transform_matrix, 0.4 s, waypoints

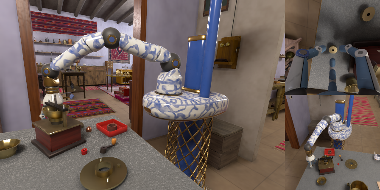R 629 -189 828, 0 2 -100, 20 98 2, 41, tips 0 -29 147, 24 14 146, -25 14 146. Base. Camera 641 644 1140, -52 -83 -22, -85 53 4
matrix: -0.980 0.201 -0.004 0.629 0.201 0.979 0.019 -0.189 0.008 0.018 -1.000 0.828; gripper: 0.041; thumb: 0.000 -0.029 0.147; index: 0.024 0.014 0.146; middle: -0.025 0.014 0.146
base: 0.000 0.000 0.000

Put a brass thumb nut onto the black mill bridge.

matrix: -0.979 0.202 -0.004 0.629 0.201 0.979 0.019 -0.186 0.008 0.018 -1.000 0.808; gripper: 0.032; thumb: 0.000 -0.022 0.147; index: 0.020 0.012 0.146; middle: -0.021 0.012 0.146
